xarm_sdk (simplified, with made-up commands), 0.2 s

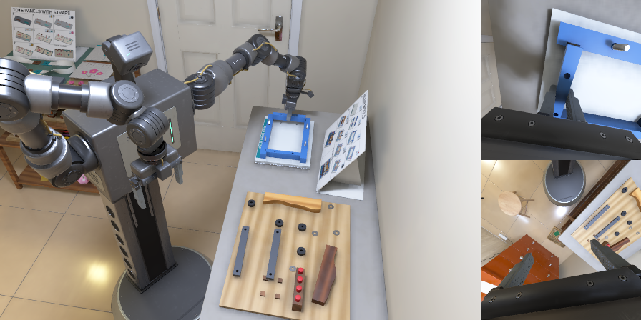R 364 -130 495, 0 0 -100, 0 100 0, 110. L 42 817 66, -6 -4 -100, 56 -83 0, 19. Base. Camera 1043 -508 1282, -53 52 -67, 71 70 -1
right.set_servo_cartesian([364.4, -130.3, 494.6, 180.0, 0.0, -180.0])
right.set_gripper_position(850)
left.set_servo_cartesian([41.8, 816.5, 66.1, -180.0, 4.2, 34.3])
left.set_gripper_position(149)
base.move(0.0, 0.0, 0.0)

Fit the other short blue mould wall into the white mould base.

right.set_servo_cartesian([364.2, -130.7, 494.6, 180.0, 0.0, -180.0])
left.set_servo_cartesian([41.8, 816.7, 55.8, -179.9, 4.1, 34.2])
left.set_gripper_position(72)
